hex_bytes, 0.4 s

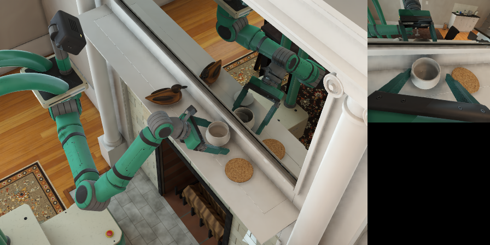R 125 1394 1030, 74 62 26, 34 0 -94, 114. Camera 1421, 0 78 62, 100 0 0

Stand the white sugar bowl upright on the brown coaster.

86177C87C8008008001CC
